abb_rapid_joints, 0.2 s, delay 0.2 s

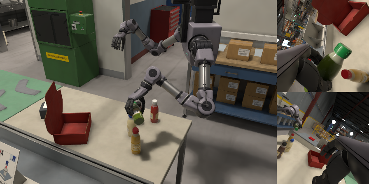R joints 38 33 108 92 -93 -26, 533 -227 401, 8 44 -89, 35 83 44, 60, tips 15 9 124, 24 84 125, 5 84 125, -14 84 122, -36 85 110. L joints -2 47 134 16 -97 25, 417 460 278, -6 36 -93, -98 -17 0, 46, tips 16 -17 124, 23 -77 125, 5 -79 125, -13 -76 122, -33 -72 109. Torso joints 619. Base. Camera 418 1473 966, -1 -87 -49, -100 2 -1
T_ROB_R: MoveAbsJ [37.5,32.5,107.5,91.9,-92.8,-26.2], vmax, fine, tool0;
T_ROB_R: g_MoveTo 60.0;
T_ROB_R: Set_thumb [15.1,9.2,124.4];
T_ROB_R: Set_index [23.9,84.0,125.3];
T_ROB_R: Set_middle [5.0,84.4,125.3];
T_ROB_R: Set_ring [-14.1,84.2,121.9];
T_ROB_R: Set_little [-36.1,85.2,109.7];
T_ROB_L: MoveAbsJ [-1.6,47.4,133.5,15.9,-97.4,25.1], vmax, fine, tool0;
T_ROB_L: g_MoveTo 45.9;
T_ROB_L: Set_thumb [15.9,-16.9,124.4];
T_ROB_L: Set_index [23.2,-77.2,125.4];
T_ROB_L: Set_middle [5.0,-78.6,125.0];
T_ROB_L: Set_ring [-13.4,-76.3,121.7];
T_ROB_L: Set_little [-33.4,-72.3,109.5];
Set_torso [618.8];
Set_base [0.0,0.0,0.0];

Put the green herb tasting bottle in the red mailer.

T_ROB_R: MoveAbsJ [37.7,32.3,107.3,91.7,-93.0,-26.2], vmax, fine, tool0;
T_ROB_R: g_MoveTo 59.8;
T_ROB_R: Set_thumb [15.1,9.3,124.4];
T_ROB_R: Set_index [23.8,83.5,125.2];
T_ROB_R: Set_middle [5.0,84.0,125.3];
T_ROB_R: Set_ring [-14.0,84.3,121.9];
T_ROB_R: Set_little [-36.4,85.1,109.7];
T_ROB_L: MoveAbsJ [-1.4,47.6,133.5,16.1,-97.3,25.3], vmax, fine, tool0;
T_ROB_L: g_MoveTo 31.4;
T_ROB_L: Set_thumb [19.1,-52.0,114.3];
T_ROB_L: Set_index [21.3,-57.5,121.3];
T_ROB_L: Set_middle [5.0,-67.2,122.2];
T_ROB_L: Set_ring [-13.4,-72.3,120.9];
T_ROB_L: Set_little [-33.7,-72.1,109.5];
Set_base [-28.6,114.9,-14.6];
